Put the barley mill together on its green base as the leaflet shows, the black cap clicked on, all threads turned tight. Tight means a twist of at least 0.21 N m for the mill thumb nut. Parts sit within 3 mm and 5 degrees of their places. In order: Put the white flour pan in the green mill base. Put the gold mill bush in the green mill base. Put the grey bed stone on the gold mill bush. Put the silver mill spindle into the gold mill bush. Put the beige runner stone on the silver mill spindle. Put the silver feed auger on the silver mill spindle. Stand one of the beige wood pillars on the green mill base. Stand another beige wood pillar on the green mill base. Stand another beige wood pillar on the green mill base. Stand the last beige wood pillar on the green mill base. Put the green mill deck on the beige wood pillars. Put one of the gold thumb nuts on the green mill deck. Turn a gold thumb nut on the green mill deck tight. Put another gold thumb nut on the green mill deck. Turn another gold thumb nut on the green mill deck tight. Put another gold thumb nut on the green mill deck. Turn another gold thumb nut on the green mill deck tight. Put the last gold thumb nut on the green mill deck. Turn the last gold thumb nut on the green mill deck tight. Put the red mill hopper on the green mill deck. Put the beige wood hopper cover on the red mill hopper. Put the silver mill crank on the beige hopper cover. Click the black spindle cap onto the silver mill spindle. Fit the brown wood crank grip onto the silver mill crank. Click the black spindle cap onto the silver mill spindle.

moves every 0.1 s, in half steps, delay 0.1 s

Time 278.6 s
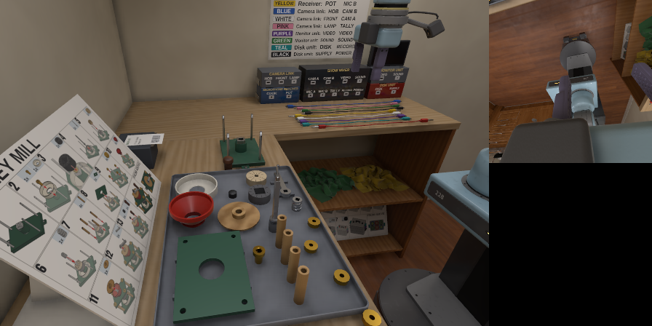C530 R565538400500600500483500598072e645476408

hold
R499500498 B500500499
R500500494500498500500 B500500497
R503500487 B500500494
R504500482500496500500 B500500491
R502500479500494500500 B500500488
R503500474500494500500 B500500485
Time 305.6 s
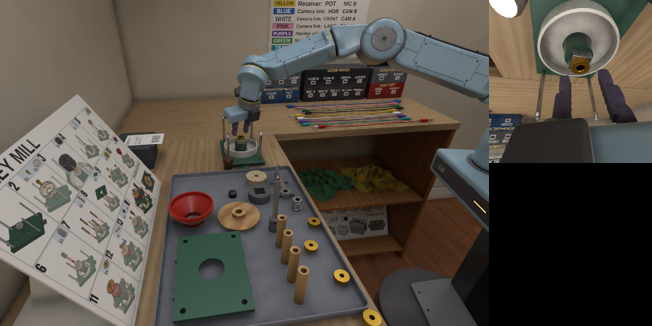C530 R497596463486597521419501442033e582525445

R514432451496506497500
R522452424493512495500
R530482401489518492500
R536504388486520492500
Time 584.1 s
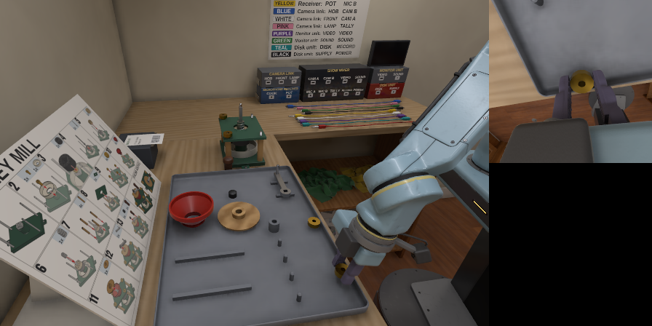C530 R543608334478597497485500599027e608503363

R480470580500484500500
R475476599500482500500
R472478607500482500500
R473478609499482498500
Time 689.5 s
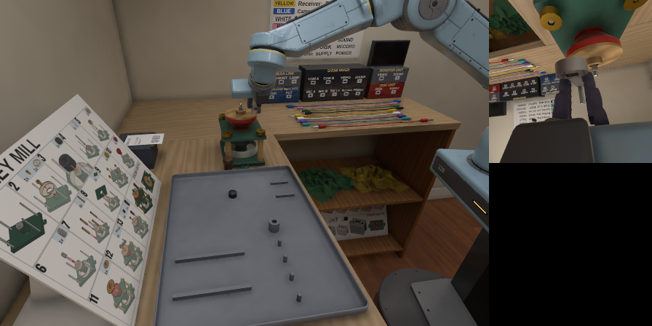C530 R505567450491580560401501484015e588505421

R460468577
R471494559
R479518544
R488530523
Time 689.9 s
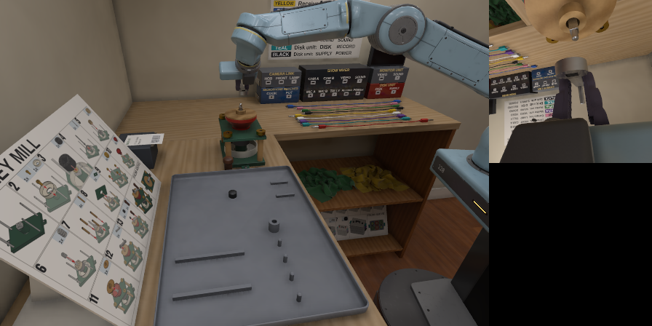C530 R496561467491580559401501485015e582518429

R495528507
R500516500
hold
hold
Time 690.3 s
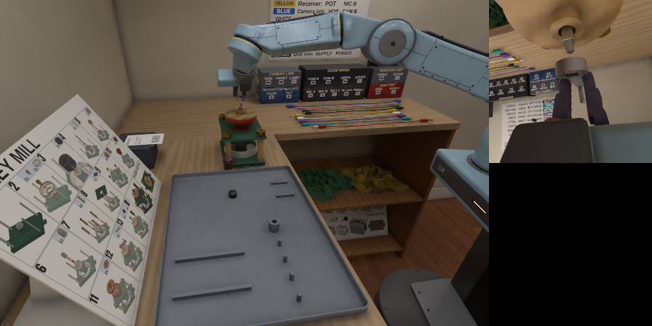C530 R495567470491580560401501484015e580523431

hold
hold
R499506498497500499500
R499512498496502497500
R500514500
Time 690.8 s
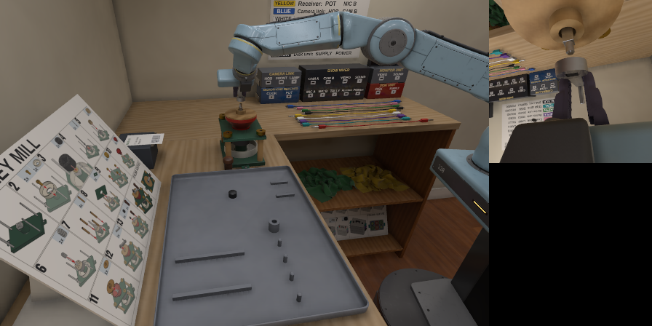C530 R495567470491580559401501484015e580523431

R500512500
R500510500
R500512500
R500512500
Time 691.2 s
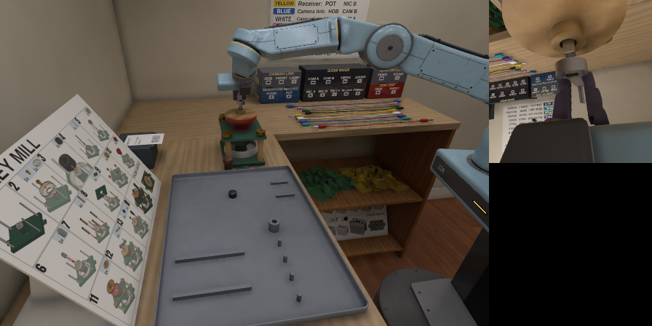C530 R495570470493581558401502485015e579525431

R500512500
R500512500
R500512500
hold
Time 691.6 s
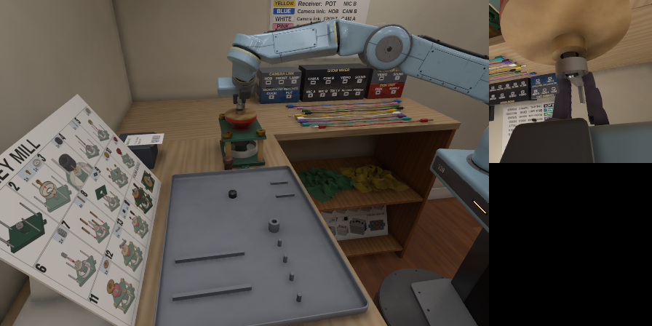C530 R495573470493581558401502485015e579526431

hold
hold
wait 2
R500500500500500500510
R500500500500500500509
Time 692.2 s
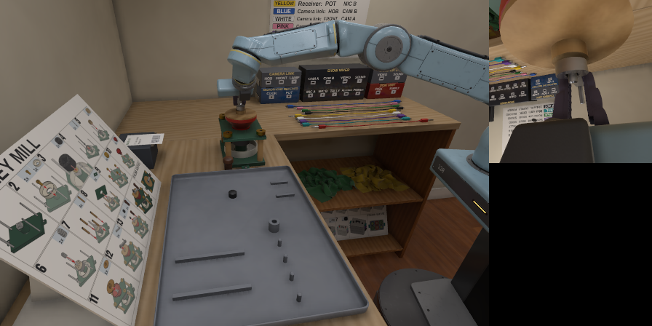C530 R495574470493581558401502485015e579526431

hold
hold
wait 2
R502496499
R504490500
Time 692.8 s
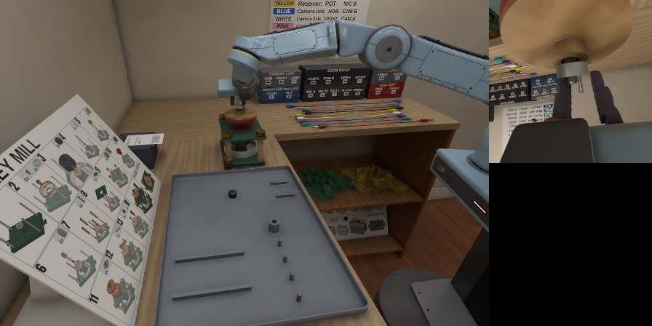C530 R495574470493581558401502485025e579526431

R504480500
R503472496498500501511
R500460479
R501458456500496500500
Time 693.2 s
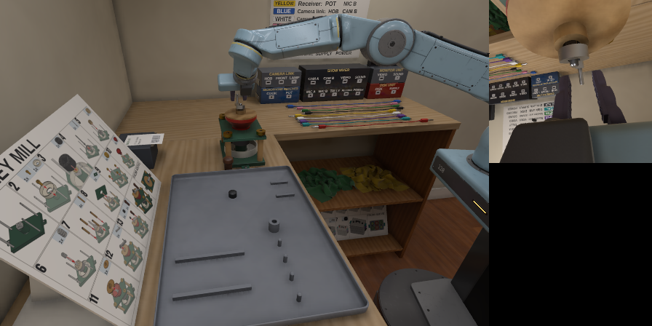C530 R495569469492581558401501485031e580523431

R500490429497486499500
R500528409495476498500e517454477
R498554398495472498500
R499560395493474499500
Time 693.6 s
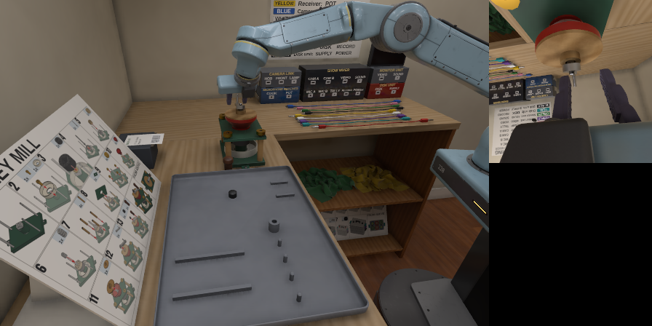C530 R495570453486583555404501473036e583515426

R501562394493478499500
R502562396495480498500
R501562394495478498500
R499562395495478498500
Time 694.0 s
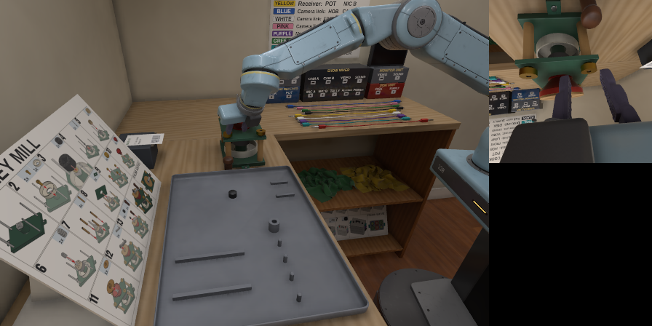C530 R496583430478585548410501457036e583513418

R502562396495478498500
R501560399494478497500
R501554408495478496500
R500546427496482497500
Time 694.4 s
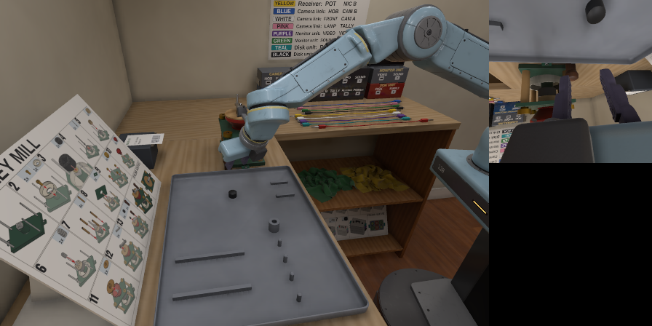C530 R496596408472587540418501443036e582517409

R501538452497490499500
R500528479
R500516496
hold
